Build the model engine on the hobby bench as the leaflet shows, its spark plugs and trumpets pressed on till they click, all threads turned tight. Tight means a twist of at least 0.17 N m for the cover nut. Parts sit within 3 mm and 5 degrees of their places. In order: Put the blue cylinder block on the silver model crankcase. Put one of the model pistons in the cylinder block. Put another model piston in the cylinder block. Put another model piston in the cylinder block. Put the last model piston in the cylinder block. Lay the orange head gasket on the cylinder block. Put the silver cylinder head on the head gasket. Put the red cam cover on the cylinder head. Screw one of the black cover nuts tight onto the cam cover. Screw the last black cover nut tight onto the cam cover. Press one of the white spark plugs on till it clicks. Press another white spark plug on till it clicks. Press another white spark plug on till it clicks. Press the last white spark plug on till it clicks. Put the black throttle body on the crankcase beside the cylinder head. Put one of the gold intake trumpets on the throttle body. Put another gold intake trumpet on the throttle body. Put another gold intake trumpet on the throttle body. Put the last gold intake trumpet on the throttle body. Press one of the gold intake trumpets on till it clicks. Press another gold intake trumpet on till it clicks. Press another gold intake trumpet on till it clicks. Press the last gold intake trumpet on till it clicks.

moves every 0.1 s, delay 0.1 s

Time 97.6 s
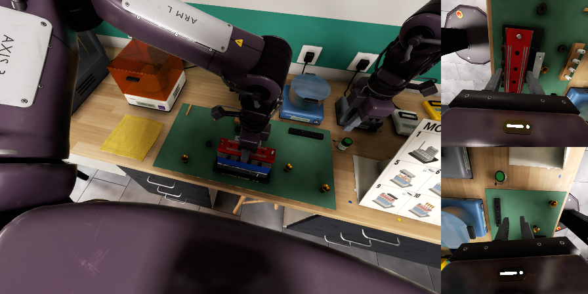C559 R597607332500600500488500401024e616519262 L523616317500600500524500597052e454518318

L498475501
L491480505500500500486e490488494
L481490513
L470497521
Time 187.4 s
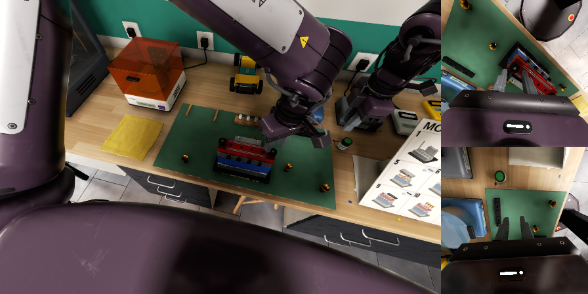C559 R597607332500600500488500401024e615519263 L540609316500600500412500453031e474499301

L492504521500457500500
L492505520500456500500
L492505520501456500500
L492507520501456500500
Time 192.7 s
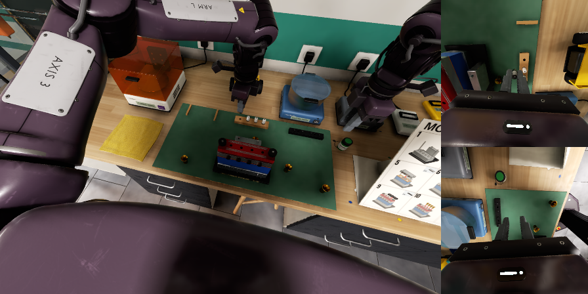C559 R597607332500600500488500401024e616519262 L520615355500600501533499594011e456525321

L485469444499496500500e473468488
L485481444499496500500e476480491
L485491445499495501500e481484491
L487497449499496501500e486489493
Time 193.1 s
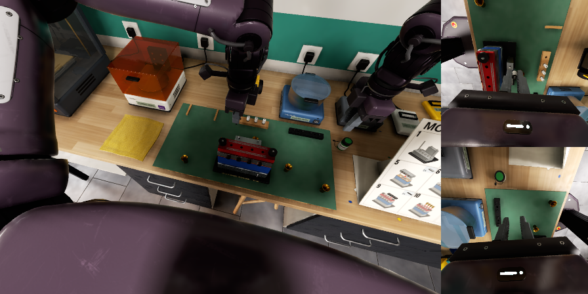C559 R597607332500600500488500401024e616519262 L514606332500600501527499596011e445513316

L490500461499497500500e490497497
L493501474e494501500
L496505487499499500500e499503502
L499507496
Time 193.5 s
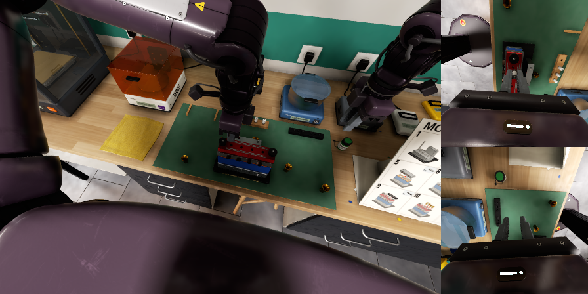C559 R597607332500600500488500401024e616519262 L511607320500600501524499597011e441512315

L500505499
hold
hold
hold
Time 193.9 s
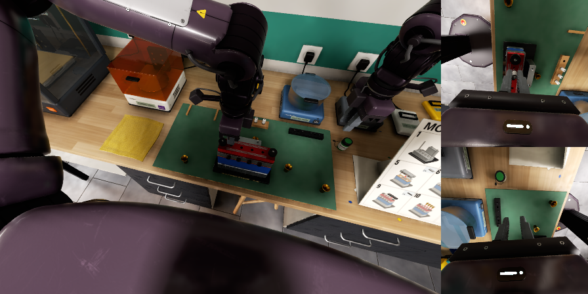C559 R597607332500600500488500401024e616519262 L512608320500600500524500597011e442513315

hold
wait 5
L499501499
L498503500
L498504500
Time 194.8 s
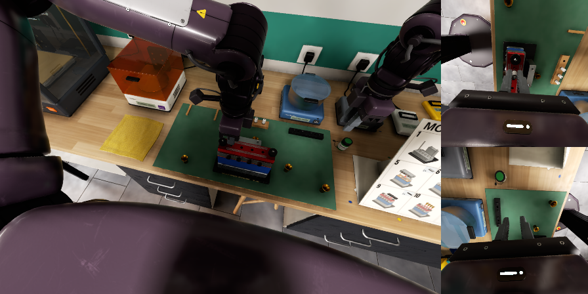C559 R597607332500600500488500401024e616519262 L512609320500600500524500597011e442514316

L499504499
L499504499
L499504499
L498503499
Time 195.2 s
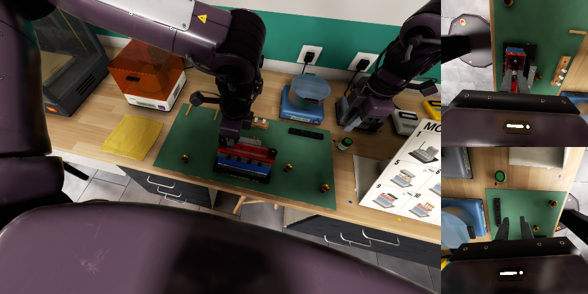C559 R597607332500600500488500401024e616519262 L512610320500600500524500597011e442514316

hold
hold
L499504499
L499507499
L499508499
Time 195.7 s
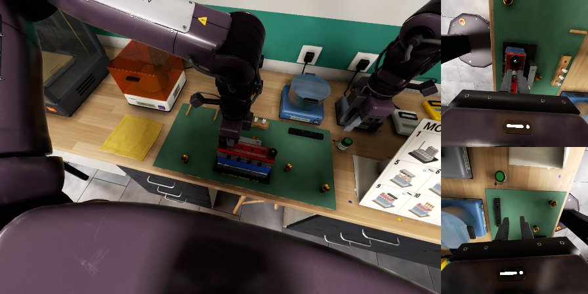C559 R597607332500600500488500401024e616519262 L512612320500600501524499597011e442515317

L499508499
L499509499
L499507499
hold
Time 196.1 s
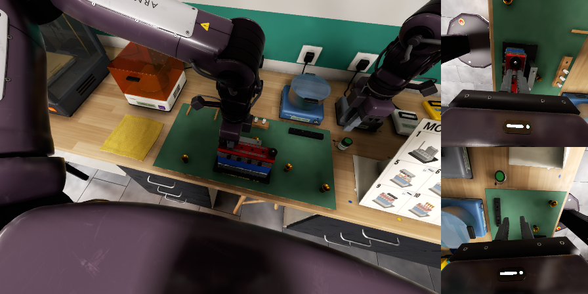C559 R597607332500600500488500401024e616519263 L512613320500600501524499597011e443516317

hold
L499503499
L499501499499500500510
L499500499
hold
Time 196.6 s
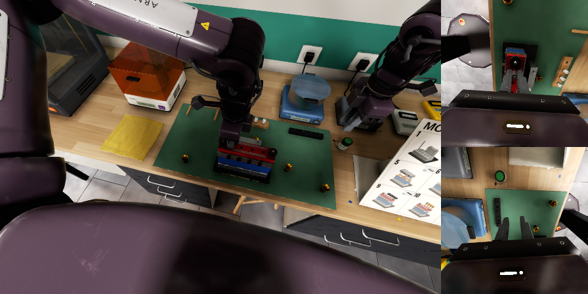C559 R597607332500600500488500401024e616519262 L512613320500600500524500597011e443516317

hold
L498498499
L498491499
L499484499
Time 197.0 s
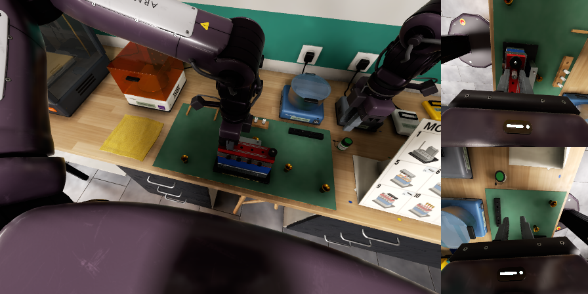C559 R597607332500600500488500401024e616519262 L511612320500600500524500597021e442515316

L500482499
L500484500500501500503
L501490505e502494497
L505496513500502500500e507497499
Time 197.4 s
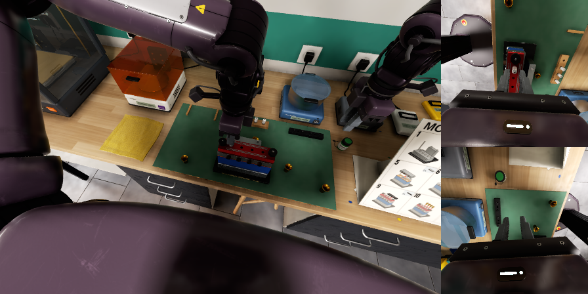C559 R597607332500600500488500401024e616519262 L512606320500600500525500597021e441512315

L510501526500504500500e515501502
L515506537500506500500e522504504
L518513544500507500500e529509506
L520522547501508500500e534515507
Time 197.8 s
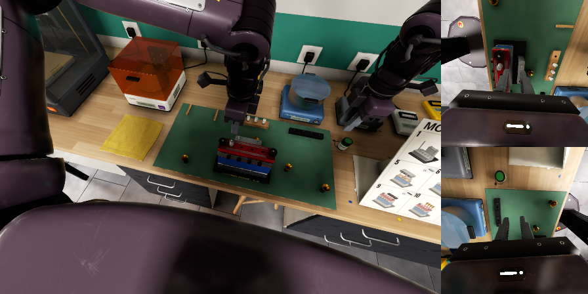C559 R597607332500600500488500401024e616519262 L517607333500600499531501595024e450514316

L520531548501508499500e538522508
L519536548501507499500
L518536546501507500500
L517532542501507500500e543539501
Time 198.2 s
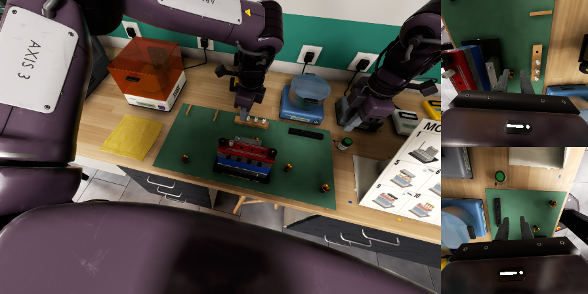C559 R597607332500600500488500401024e616519262 L526621355500600499542501591024e468525319

L513523531501505499500e533534499
L507514519501503499500e523526498
L503506509e514515498
Le507508499
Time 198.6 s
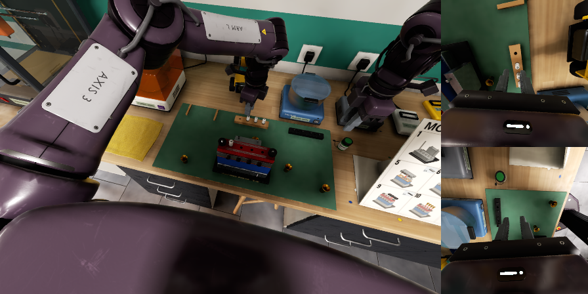C559 R597607332500600500488500401024e615518262 L531630367500600499548501588024e477535318

hold
hold
hold
hold
L498506498500501500500
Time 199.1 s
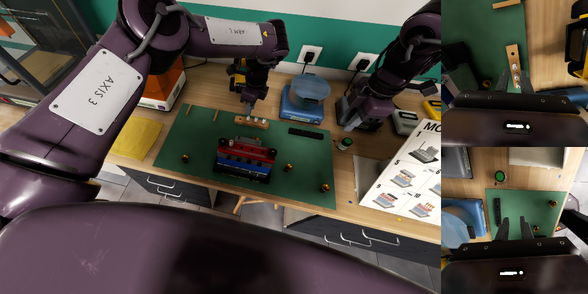C559 R597607332500600500488500401024e616519262 L531630367500600500548500588024e477535318

L498514499e503517502
L498519499
L498520499
L499517499
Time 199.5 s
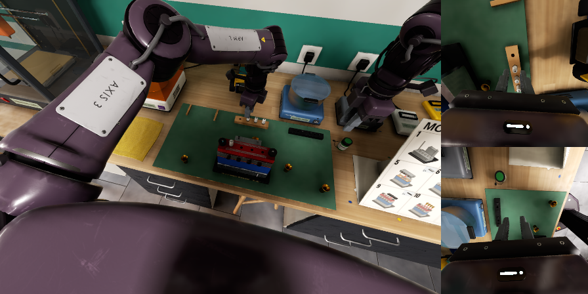C559 R597607332500600500488500401024e616519262 L531637367500600500548500587024e478542319

L499512499
L499506498
L498502499
L498501499
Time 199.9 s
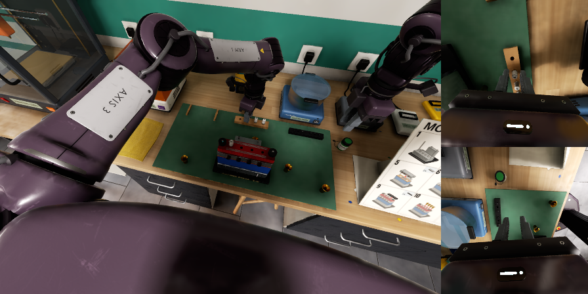C559 R597607332500600500488500401024e615519262 L531642367500600500549500587024e479544319

hold
hold
L499499498500501500476
hold
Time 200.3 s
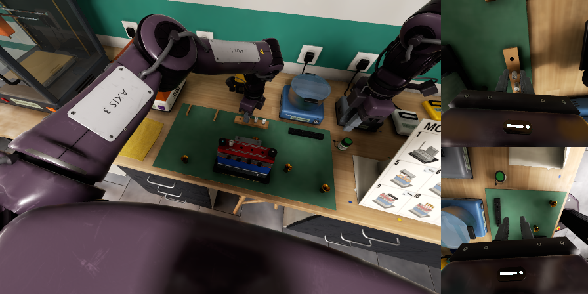C559 R597607332500600500488500401024e616519262 L531642367500600500549500587024e479544319

hold
hold
hold
hold
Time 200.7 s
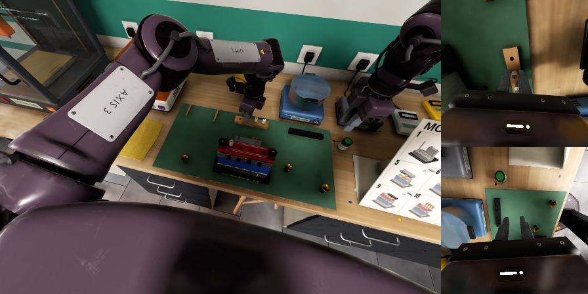C559 R597607332500600500488500401024e616519262 L531642367500600500549500587011e479544319

hold
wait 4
L498493498
L498484498
L497472497
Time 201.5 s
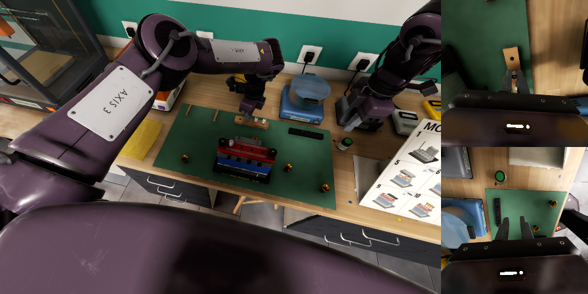C559 R597607332500600500488500401024e615519262 L531640367500600500549500587010e478542319

L496462492500498500500
L494455478500496500500
L490454464500495500500
L487454454500493500500e465467499
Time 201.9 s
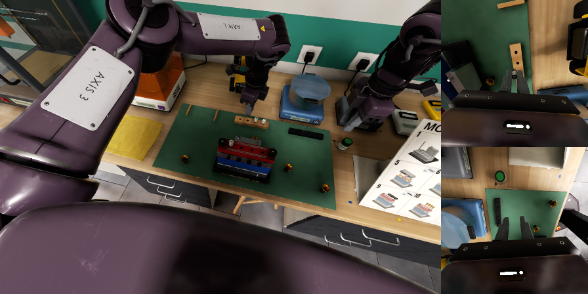C559 R597607332500600500488500401024e615519262 L530623361500600501546499589010e467529320

L485458447499492500500e469463493
L485469443499492500500e473468491
L486481443499491500500e477476492
L485491445499491501500e482483493
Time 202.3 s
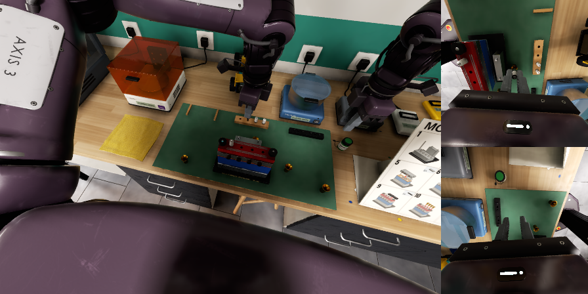C559 R597606332500600500488500401024e616519262 L525607339501600502535498594010e454515317

L486498449498492501500e486492496
L489501461499494500500
L493501474499496500500
L496504486
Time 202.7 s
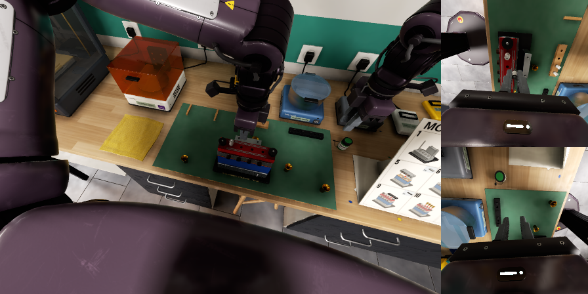C559 R597606332500600500488500401024e616519262 L520606320500600501525499597010e449513316

L498507495
L499505499
hold
hold
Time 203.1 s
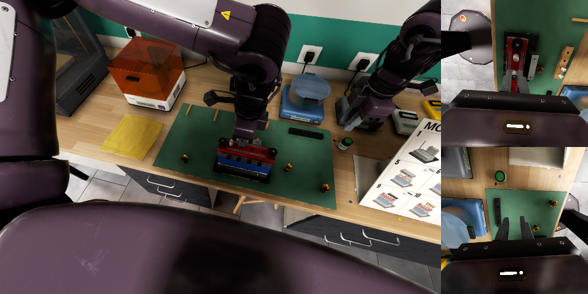C559 R597607332500600500488500401024e616519262 L519608318500600500524500597010e449514316

hold
hold
hold
hold
hold
L499500499
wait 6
L499501500
L499502500
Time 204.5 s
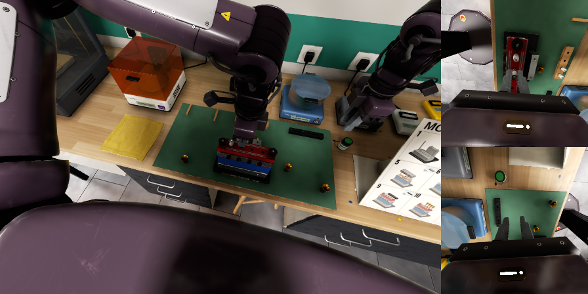C559 R597606332500600500488500401024e616519262 L519608318500600500524500597010e449514316

L499503500
L498504499
L498504499
L499504499
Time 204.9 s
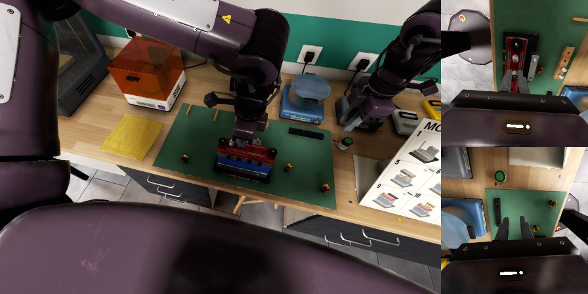C559 R597607332500600500488500401024e616519262 L519610318500600500524500597010e449515317

L499503499
hold
hold
L499504499
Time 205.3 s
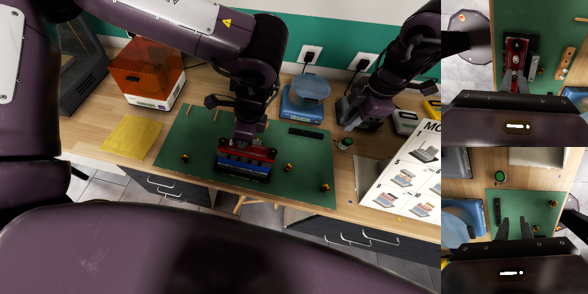C559 R597607332500600500488500401024e616519262 L519611318500600500524500597010e449515317

L499506499
L499507499
L499508499
L499509499
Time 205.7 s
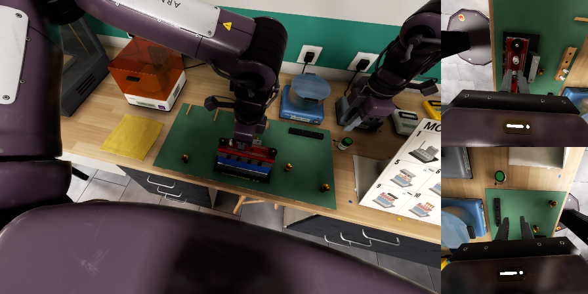C559 R597606332500600500488500401024e616519263 L519612318500600500524500597010e450516318

L499508499
hold
hold
L499503499
L499501499500500500510
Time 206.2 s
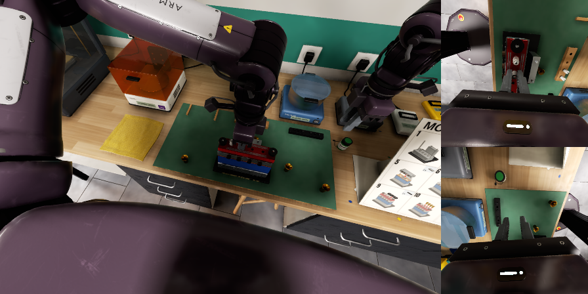C559 R597607332500600500488500401024e616519263 L520613318500600500524500597010e450517318

L499500499
hold
hold
hold
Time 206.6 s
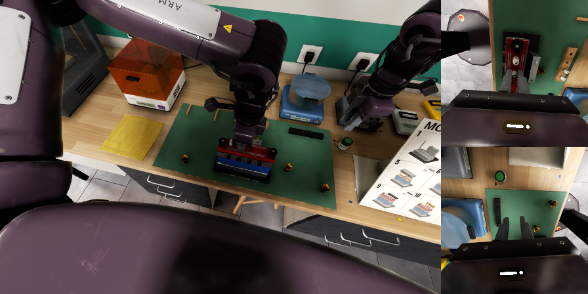C559 R597606332500600500488500401024e616519262 L519613318500600500524500597020e450517318

hold
L499498499
L499492499
L499485499
L498482499e497490495
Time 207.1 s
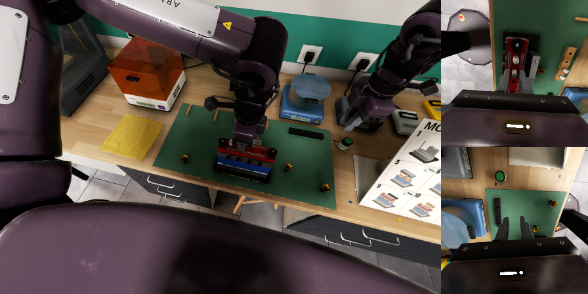C559 R597606332500600500488500401024e616519262 L519610318500600500524500597020e449515317

R499498499 L498483499e497490495
R499495499 L497490500e497495498
R498493500 L493497501500500500515e495499500
R494495503 L482500503e485501500
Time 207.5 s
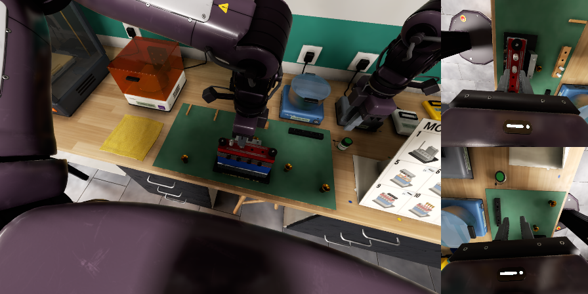C559 R597605332500600500488500401024e615518262 L518605318500600500524500597020e447513316

R487500506 L471501506e472502499
R476505512 L460501509e464502496
R467510519 L452500511e458503492
R460516524 L449501512e456505490
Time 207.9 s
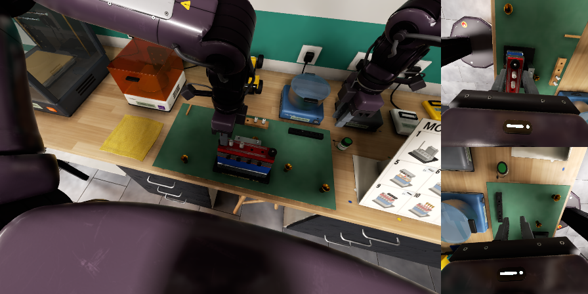C559 R588607338500600500488500401024e610519269 L502606322500600500524500597035e431513313

R457520526 L450501512e457506487
R457525526 L451500511e459507485
R458530525 L452500511e461509483
R458529525 L454500510e464510482
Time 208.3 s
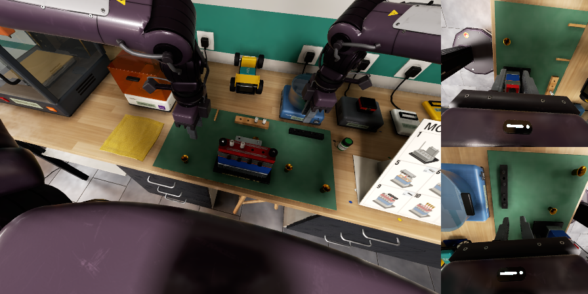C559 R570619349500600499488499401024e597525284 L481606327500600500524500597035e413517306

R458526525 L458500509e470511483
R460521525 L469499506e480507487
R464517522 L481499504
R474511515 L492499501
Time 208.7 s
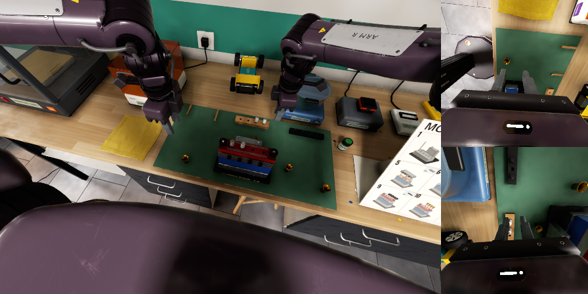C559 R552628360500600499488499401024e578534294 L467606330500600500524500597035e402520299

R485506509 L499499499
R494502503
hold
hold
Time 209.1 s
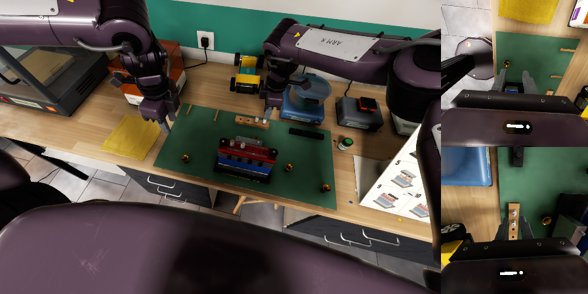C559 R547630363500600500488500401024e573537296 L466606331500600500524500597035e402520299

R501499499
hold
hold
R501499498
R502499498 L502499499
